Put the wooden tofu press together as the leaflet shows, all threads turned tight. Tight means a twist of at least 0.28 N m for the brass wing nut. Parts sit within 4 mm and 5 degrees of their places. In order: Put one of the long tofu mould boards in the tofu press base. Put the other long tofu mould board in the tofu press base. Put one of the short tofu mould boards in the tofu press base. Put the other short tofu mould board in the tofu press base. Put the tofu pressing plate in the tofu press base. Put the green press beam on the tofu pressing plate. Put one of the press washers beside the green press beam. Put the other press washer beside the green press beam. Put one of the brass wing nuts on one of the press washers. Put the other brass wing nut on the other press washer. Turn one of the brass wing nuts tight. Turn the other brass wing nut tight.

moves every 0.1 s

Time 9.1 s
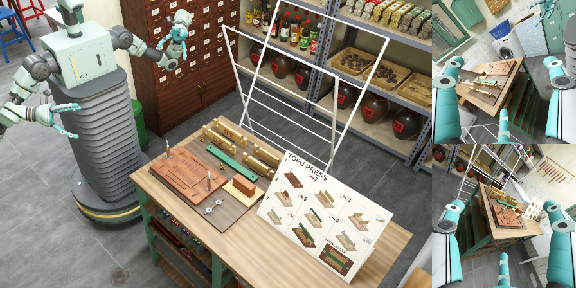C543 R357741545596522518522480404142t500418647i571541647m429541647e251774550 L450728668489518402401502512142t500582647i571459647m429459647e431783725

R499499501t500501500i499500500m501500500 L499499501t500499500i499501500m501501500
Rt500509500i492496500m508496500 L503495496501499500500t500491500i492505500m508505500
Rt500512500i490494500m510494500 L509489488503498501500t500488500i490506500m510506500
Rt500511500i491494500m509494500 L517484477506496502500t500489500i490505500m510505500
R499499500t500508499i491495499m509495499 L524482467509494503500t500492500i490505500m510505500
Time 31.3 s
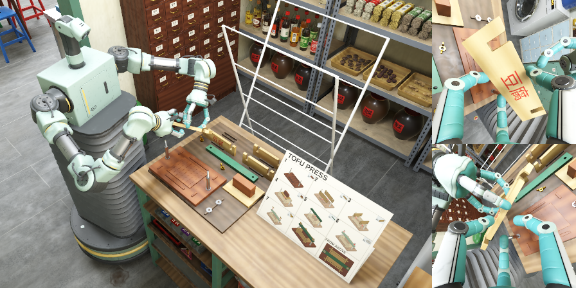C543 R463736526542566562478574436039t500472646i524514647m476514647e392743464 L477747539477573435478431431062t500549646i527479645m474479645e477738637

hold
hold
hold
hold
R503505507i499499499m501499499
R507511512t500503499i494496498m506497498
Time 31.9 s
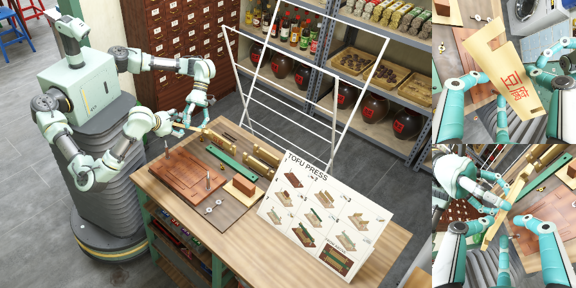C543 R463736526542566562478574436039t500472646i524514647m476514647e392743464 L476747539477573435478431431062t500549646i527479645m474479645e477738637

R510516517t500502500i497498500m503498500 Li494511497m506513497
R510515516t500504501i497498501m503498501 L499499500
R508514514t500503501i498499501m502499501
R506511512t500504500i497498500m503498500
R504506507i497498499m503498499
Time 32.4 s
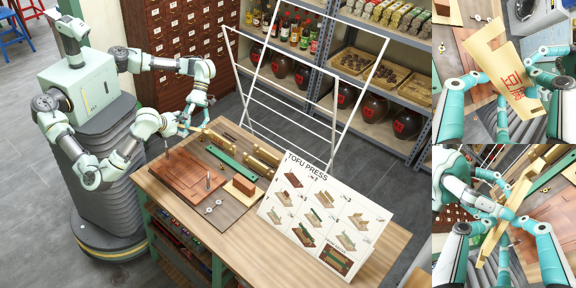C543 R467743532541566562478574436028t500477647i519511647m481511647e395747468 L476747539477573435478431431062t500549646i527479645m474479645e477738637

R501502504t500507497i491495496m509495496
Rt500502499i497499499m503498499
Rt500505498i493496497m506496497
Rt500508497i490494495m510494495
Rt500511496i487492493m513492493
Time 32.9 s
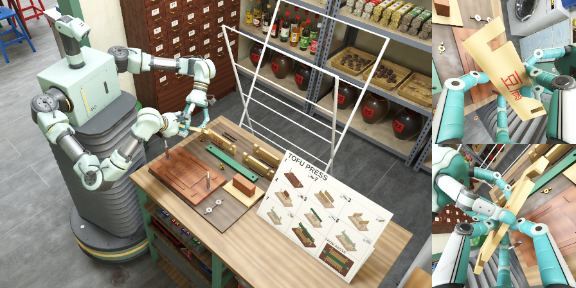C543 R468744533542566562478574436016t500482645i512508644m487507644e395748468 L476747539477573435478431431062t500549646i527479645m474479645e477738637

Rt500510495i491493494m510493494 Li493510497m507510497
Rt500512495i494493496m506493496 Lt500486498i495507498m506507498
Rt500513495 Lt500495500i498502500m502503500
Ri495493497m505492497 Lt500501500i501500500m499500500
Rt500512494i495492496 Lt500502500i502500500m498500500
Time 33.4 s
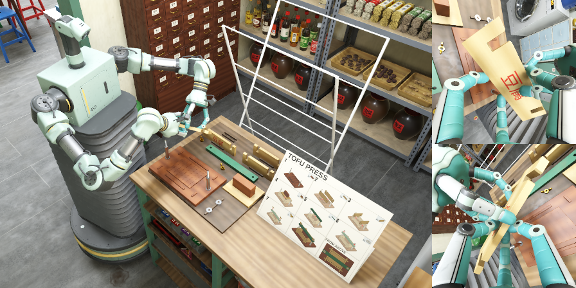C543 R468744533542566562478574436008t500484645i507507643m493507643e395748468 L476747539477573435478431431065t500551647i528477645m473477645e477738637

Lt500503500i503499500m497499500
Lt500504500i504499500m496499500
Ri496491496m504491496 Lt500512500i519493501m479492501
Li520493501m476492501
Lt500505500i516495501m482495501
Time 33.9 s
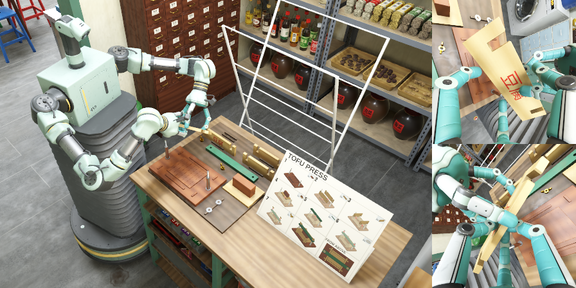C543 R468744533542566562478574436008t500483645i507506643m493506643e395748468 L476747539477573435478431431099t500563647i546471646m453470647e477738637

Rt500514493i497491496m503490496 Lt500498500i508498500
Lt500496500
hold
Lt500499500i501500500
Rt500513493i498490497m502490496 L499498501
L499496502
R498497499 L501491506
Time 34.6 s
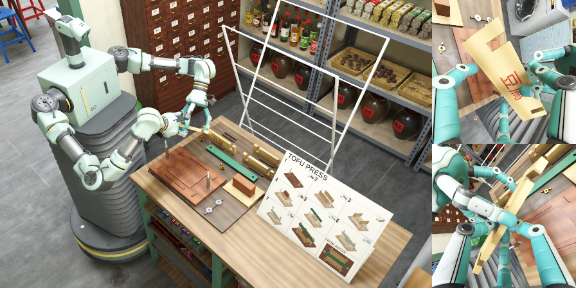C543 R468744533542566562478574436008t500483646i507505643m493505643e395748468 L476747539477573435478431431102t500559647i551471647m449470647e477738637

R497496497 L502486511
R495494495t500514493i499491497m501491497 L504481516
R494492494 L504479518
L503483514
hold
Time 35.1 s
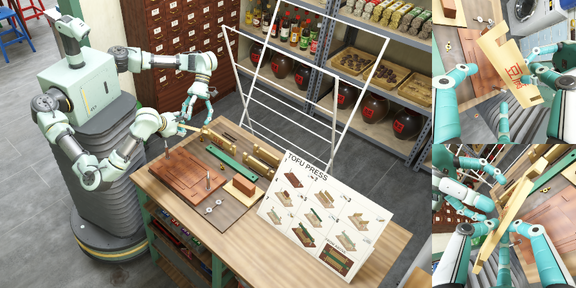C543 R466742531541566562478574436008t500482646i507505643m493505643e394747467 L478740544477573435478431431102t500559647i551471647m449470647e477734641

Rt500515492i500491497m500490497
hold
Ri501491498m500490498
hold
hold
